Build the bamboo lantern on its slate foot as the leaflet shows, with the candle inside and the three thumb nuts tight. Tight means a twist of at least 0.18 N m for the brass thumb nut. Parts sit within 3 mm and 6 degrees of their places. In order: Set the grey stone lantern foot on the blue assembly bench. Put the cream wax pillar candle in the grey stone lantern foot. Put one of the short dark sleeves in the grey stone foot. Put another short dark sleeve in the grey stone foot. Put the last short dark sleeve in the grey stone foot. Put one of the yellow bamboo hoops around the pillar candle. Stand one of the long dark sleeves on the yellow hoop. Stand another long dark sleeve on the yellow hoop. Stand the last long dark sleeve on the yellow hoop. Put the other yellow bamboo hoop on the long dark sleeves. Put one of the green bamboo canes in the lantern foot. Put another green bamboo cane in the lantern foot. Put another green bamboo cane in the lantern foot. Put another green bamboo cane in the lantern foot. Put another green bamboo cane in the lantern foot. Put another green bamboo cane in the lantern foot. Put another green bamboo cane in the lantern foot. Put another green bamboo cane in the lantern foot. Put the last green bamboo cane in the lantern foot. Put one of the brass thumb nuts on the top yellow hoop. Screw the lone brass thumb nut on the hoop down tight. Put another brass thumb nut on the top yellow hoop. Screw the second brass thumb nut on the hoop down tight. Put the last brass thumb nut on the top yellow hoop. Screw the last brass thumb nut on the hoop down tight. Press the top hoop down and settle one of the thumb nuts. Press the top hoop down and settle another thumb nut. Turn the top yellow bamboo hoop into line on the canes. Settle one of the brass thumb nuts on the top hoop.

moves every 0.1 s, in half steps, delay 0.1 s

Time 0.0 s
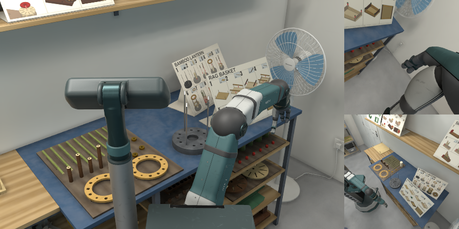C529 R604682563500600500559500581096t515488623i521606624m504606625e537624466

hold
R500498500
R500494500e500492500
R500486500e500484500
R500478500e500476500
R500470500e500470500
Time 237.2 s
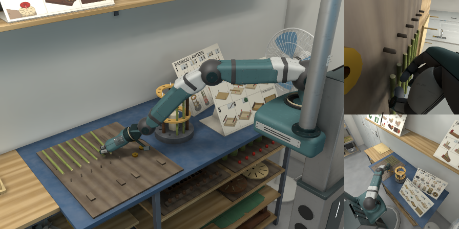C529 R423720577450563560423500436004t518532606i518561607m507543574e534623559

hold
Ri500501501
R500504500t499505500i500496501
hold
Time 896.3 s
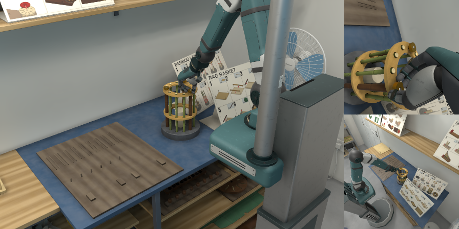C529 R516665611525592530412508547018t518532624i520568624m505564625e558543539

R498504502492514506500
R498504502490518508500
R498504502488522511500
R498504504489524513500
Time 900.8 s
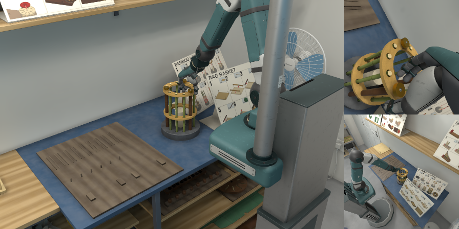C529 R515665611519597516423505564050t515514625i521579625m504579625e559543540

R500500498
Rt500506500i500495500m500495500
hold
Rt500506500i500495500m500495500
Rt500505500i500495500m500495500
Rt500504500i500495500m500495500
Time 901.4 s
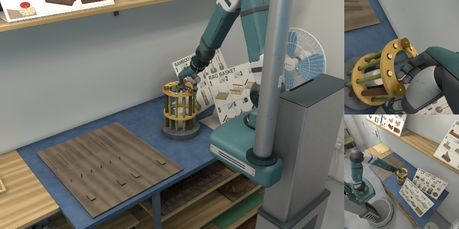C529 R515665611519597516423505564039t515520625i521574625m504574625e559543539

Rt500505500i500495500m500495500
Rt500505500i500495500m500495500
Rt500505500i500499500m500495500
Rt500505500i500501500m500495500
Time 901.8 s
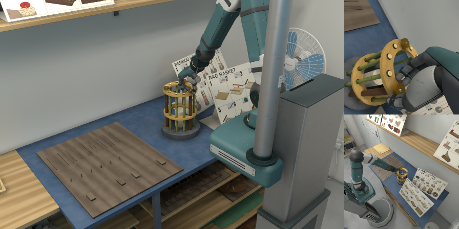C529 R515665611519597516423505564028t516525625i521569626m504568625e559543539

Rt500505500m500495500
Rt500505500m500499500
Rt500501500i500498500
Rt500506498i500494499m500497499
Rt500512496i500490498m500495498
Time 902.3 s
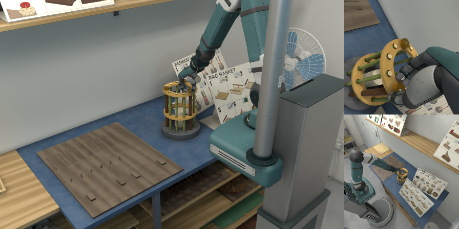C529 R515665611519597516423505564023t516530625i521571626m504566626e559543539

Rt501516495i500489497m500493498
hold
Rt500515495m501493497
Rm501493497
hold
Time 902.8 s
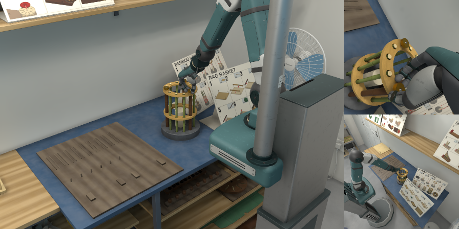C529 R515665611519597516423504564019t516531624i521566625m504564625e559543539

Rt500519494i500491498m500492497
Rt502530487i499483494m500488495
R500502500t503536483i499479492m500485494
Ri499478492
hold
Rm502485493
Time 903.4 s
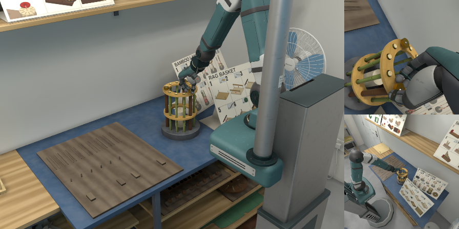C529 R515665611519597516423504564016t517533624i520565625m503564625e559543539

Rt502535483
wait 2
R500504502498504502500
R500504502496510504500
R502502502494514508500
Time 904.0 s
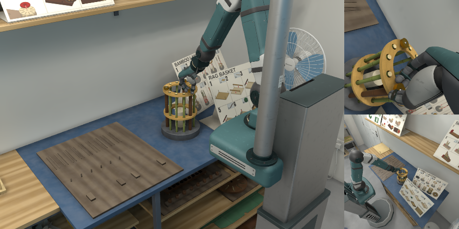C529 R515665611517597515425503566016t517532624i520564625m504564625e559543539

R502502504492520510500
R502502504493522512500
R502502504493524514500
R502502504493526516500t503535483i500482493
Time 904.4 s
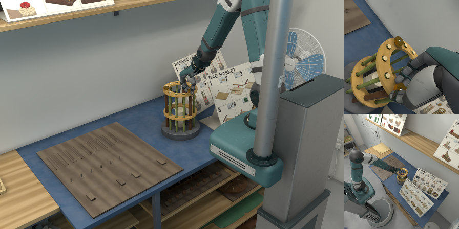C529 R515665611511599509434501575016t514532624i520563625m504565625e559543540

R502502504493526516500
R504502504495524516500t499531484m500483493
R504504504497522516500
R504504504496514510500t498530485i501489495m501482492
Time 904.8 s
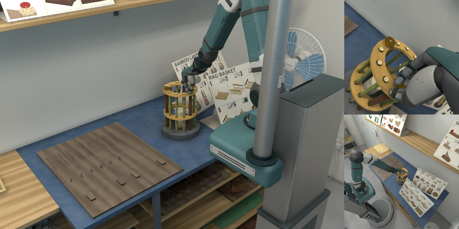C529 R514665611500600504448496586000t520545620i520553621m503563624e559543540

R506502502498506504500t499517491i500487494m501489496
hold
Ri499483493m500491497
R506502498t500515492i500481492m501489496
